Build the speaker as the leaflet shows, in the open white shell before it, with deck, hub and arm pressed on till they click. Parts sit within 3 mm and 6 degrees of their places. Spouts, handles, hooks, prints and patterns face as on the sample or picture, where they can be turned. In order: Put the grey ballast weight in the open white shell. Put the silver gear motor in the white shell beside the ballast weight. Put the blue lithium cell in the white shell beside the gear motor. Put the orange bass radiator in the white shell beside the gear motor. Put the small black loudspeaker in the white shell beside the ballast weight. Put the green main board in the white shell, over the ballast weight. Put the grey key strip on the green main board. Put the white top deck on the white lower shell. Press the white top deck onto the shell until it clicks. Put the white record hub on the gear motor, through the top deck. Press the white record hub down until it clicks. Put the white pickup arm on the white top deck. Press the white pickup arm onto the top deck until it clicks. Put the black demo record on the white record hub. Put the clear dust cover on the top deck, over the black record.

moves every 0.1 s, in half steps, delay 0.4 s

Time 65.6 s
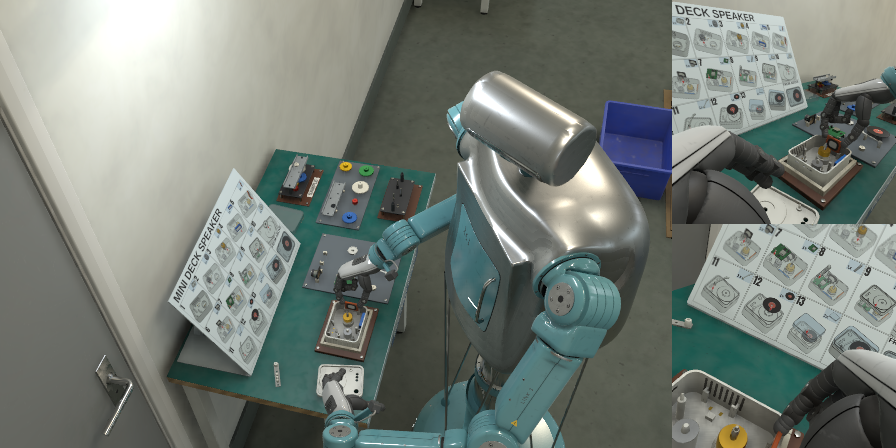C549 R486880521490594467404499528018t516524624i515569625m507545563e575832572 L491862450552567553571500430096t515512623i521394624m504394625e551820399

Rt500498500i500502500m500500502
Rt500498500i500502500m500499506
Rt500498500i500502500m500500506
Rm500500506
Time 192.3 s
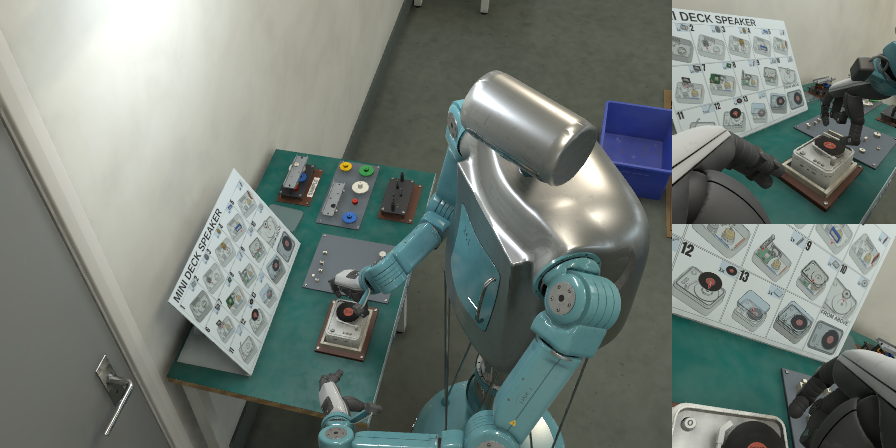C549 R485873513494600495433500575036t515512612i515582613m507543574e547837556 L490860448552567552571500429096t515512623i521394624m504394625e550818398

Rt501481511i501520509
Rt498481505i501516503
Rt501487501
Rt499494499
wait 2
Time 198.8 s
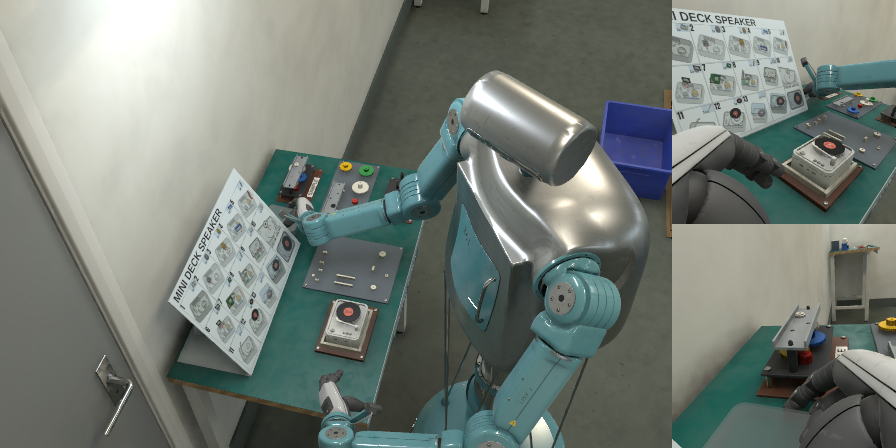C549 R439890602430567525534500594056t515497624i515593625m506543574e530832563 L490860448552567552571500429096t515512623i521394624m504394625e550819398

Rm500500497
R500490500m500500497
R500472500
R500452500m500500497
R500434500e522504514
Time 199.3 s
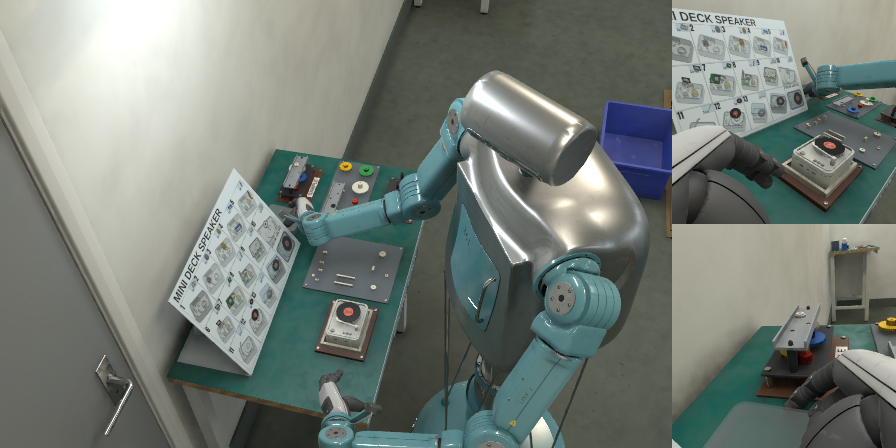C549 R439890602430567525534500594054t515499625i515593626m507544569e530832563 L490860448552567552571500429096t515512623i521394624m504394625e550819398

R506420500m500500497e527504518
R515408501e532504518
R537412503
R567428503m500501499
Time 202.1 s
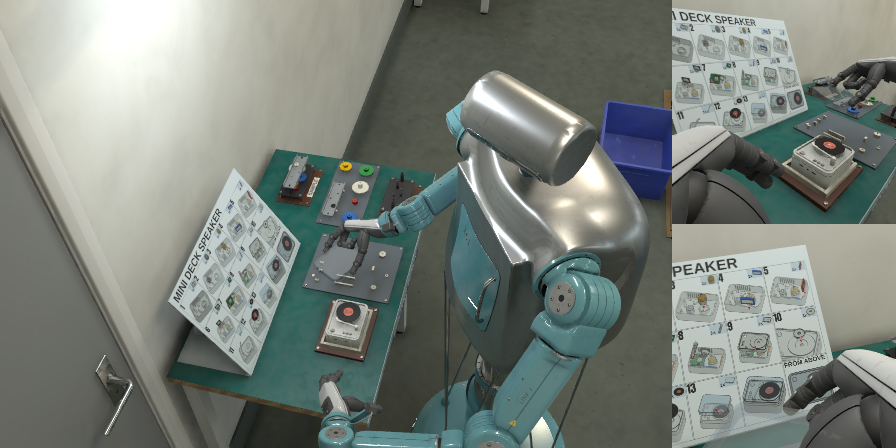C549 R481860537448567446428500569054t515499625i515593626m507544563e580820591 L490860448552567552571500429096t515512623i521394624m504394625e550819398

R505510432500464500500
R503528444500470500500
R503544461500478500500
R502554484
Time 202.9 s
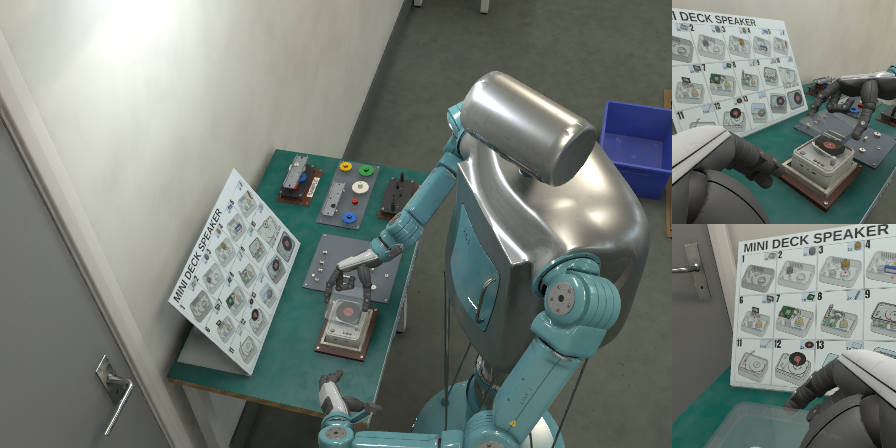C549 R484867510479567428404499527054t515499625i515593626m507544563e561823595 L490860448552567552571500429096t515512623i521394624m504394625e550819398

R500500500
hold
hold
R500508500
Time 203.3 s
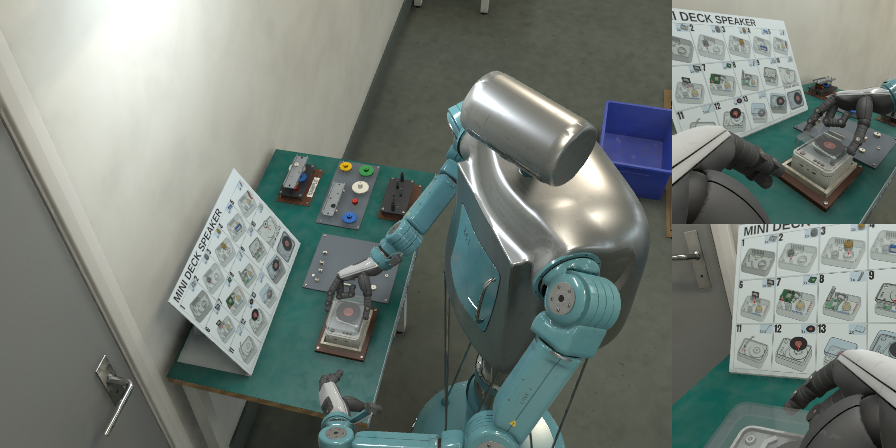C549 R484873510479567428404499527054t515499625i515593626m507544563e563825592 L490860448552567552571500429096t515512623i521394624m504394625e550819398

R500516500498500499500
R500518500
R500516500
R500512500
hold
R500500500
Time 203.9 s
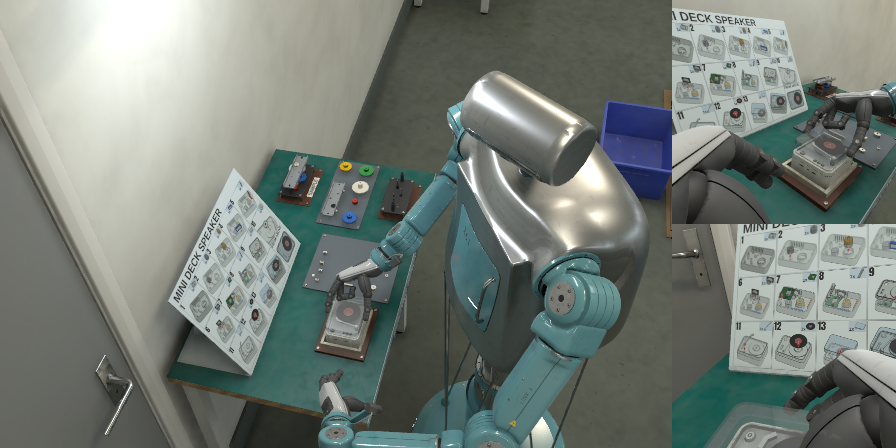C549 R484875510480566428404500527054t515499625i515593626m507544563e563825591 L490860448552567552571500429096t515512623i521394624m504394625e550819398

hold
Rt500506501i500494501
Rt500502500i500498500
Rt500499500i500501500
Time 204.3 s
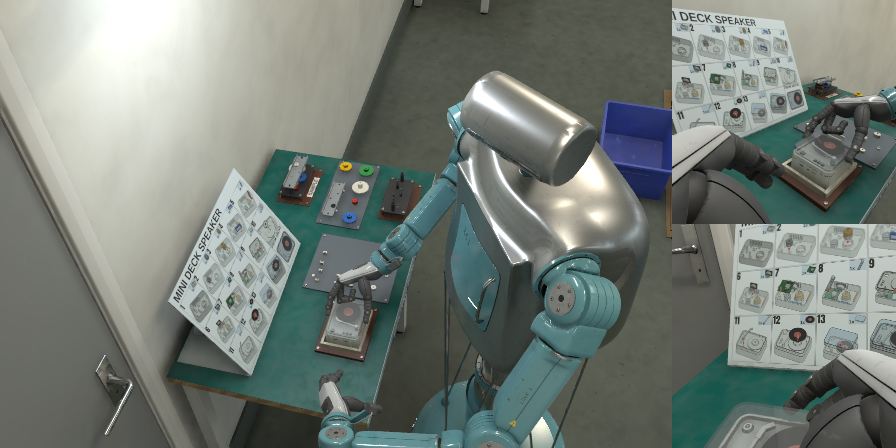C549 R484877510480566428404500527054t515499625i515593626m507544563e564826590 L490860448552567552571500429096t515512623i521394624m504394625e550819398

Rt500499500i500501500
Rt500498500i500502500
Rt500498500i500502500
Rt500496500i500505500m500500502
Ri500505500m500499506
Rt500497500m500498507
Rm500499507
Rm500500505
Rm500501504
hold
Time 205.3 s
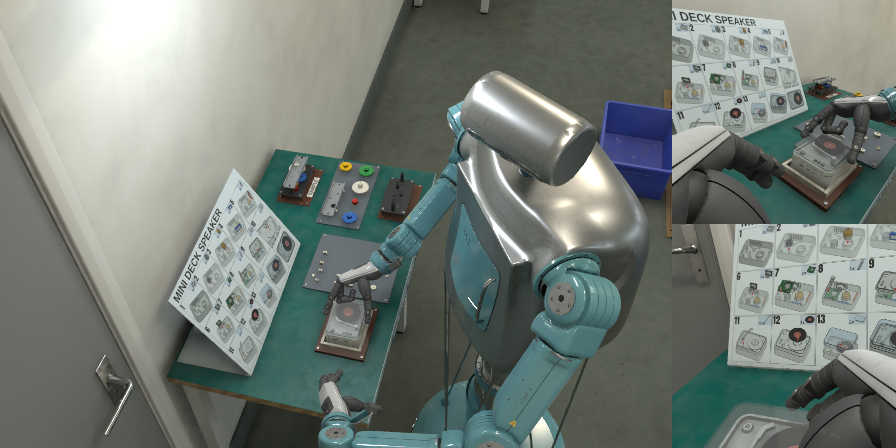C549 R484877510480566428404500527063t515494625i514600625m507544565e564826590 L490860448552567552571500429096t515512623i521394624m504394625e550819398

hold
R500484500t501495498i501505498e489492513
R502464507
R506450530t500496499
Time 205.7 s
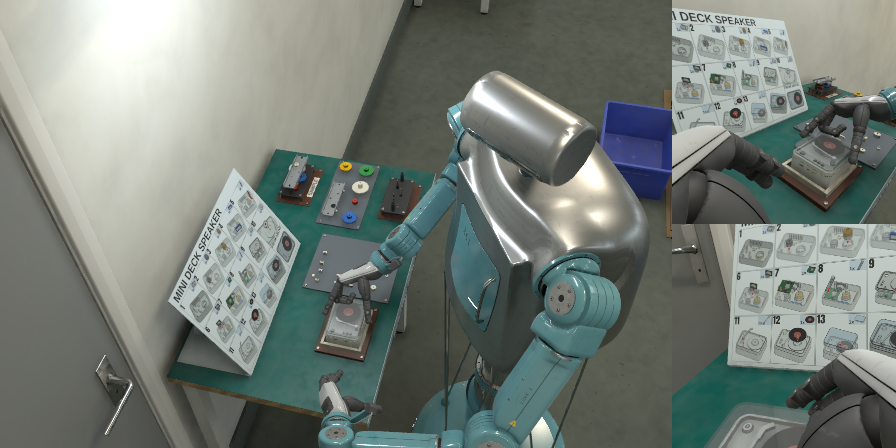C549 R484877510480566428404500527064t515493624i515601625m507543573e564826590 L490860448552567552571500429096t515512623i521394624m504394625e550819398

R515444554
R519444566
R519448566
R514456545
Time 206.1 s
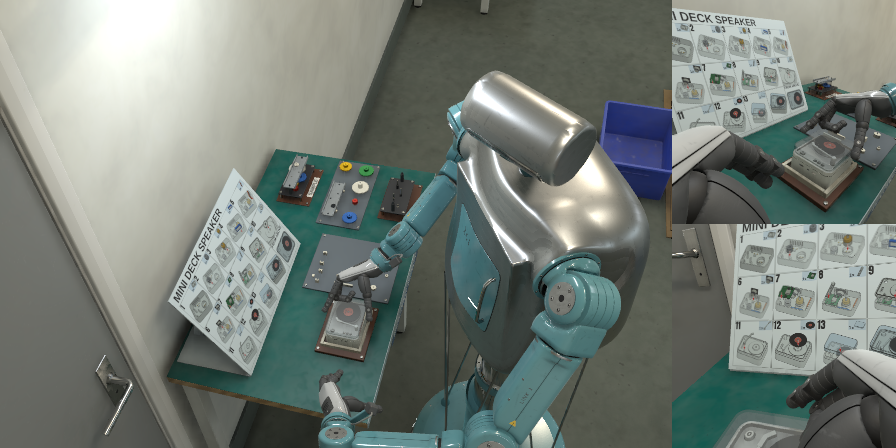C549 R484874510480566428404500527068t515490623i515602625m506544574e562824593 L490860448552567552571500429096t515512623i521394624m504394625e550819398

R507464522
R502480507
R499494502
hold
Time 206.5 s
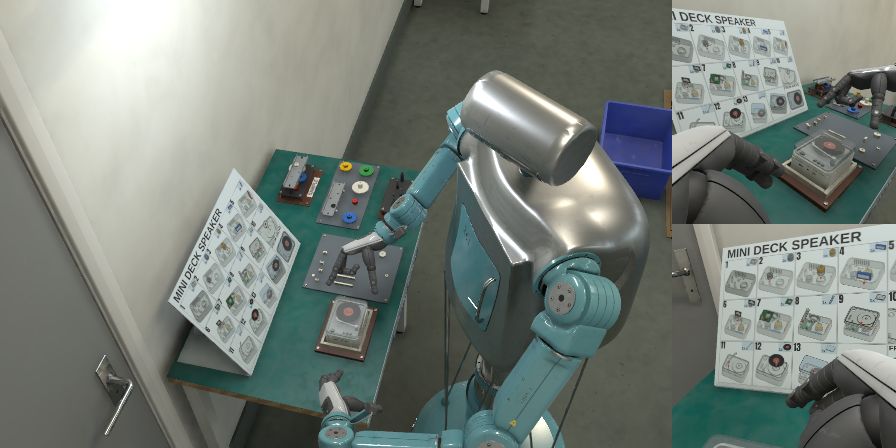C549 R487862523480566428404500527069t515488623i515601625m506544574e565812606 L490860448552567552571500429096t515512623i521394624m504394625e550819398

hold
hold
hold
hold
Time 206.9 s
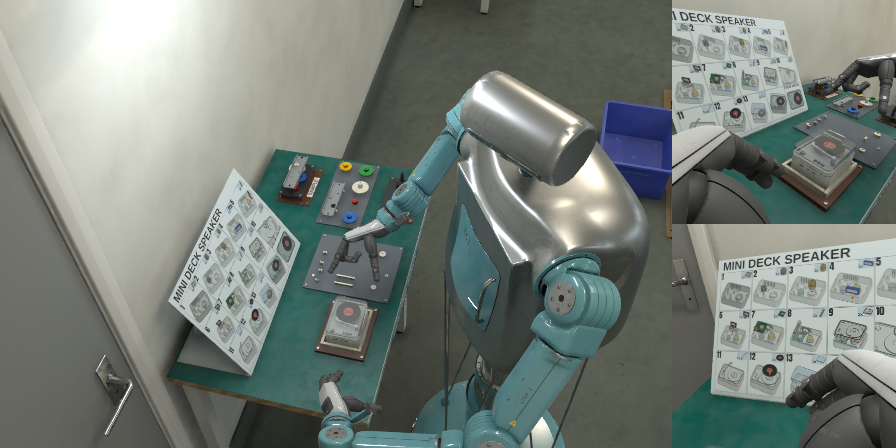C549 R488857526480566428404500527069t515488623i516601625m506544574e565808609 L490860448552567552571500429096t515512623i521394624m504394625e550819398

hold
hold
hold
hold
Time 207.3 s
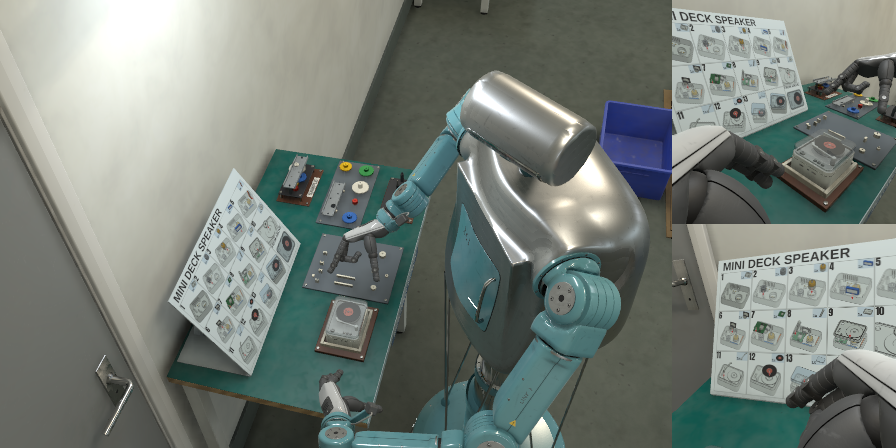C549 R488857526480566428404500527069t515488623i516601625m506544574e565808609 L490860448552567552571500429096t515512623i521394624m504394625e550819398

hold
hold
hold
hold
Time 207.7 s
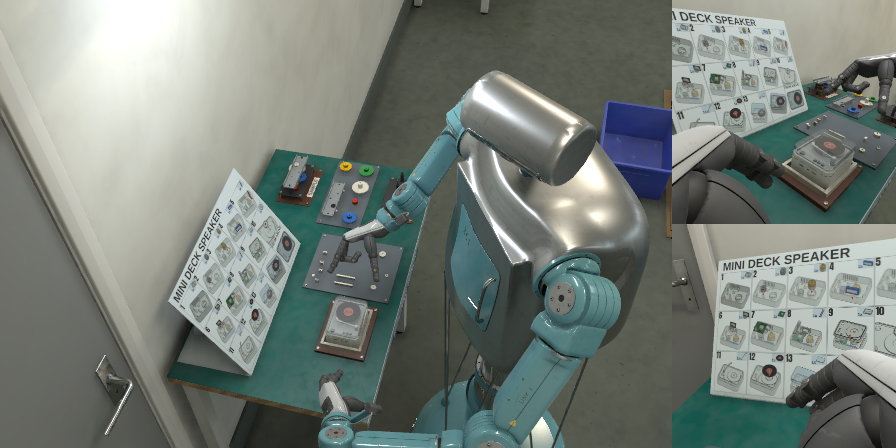C549 R488857526480566428404500527069t515488623i516601625m506544574e565808609 L490860448552567552571500429096t515512623i521394624m504394625e550819398

done
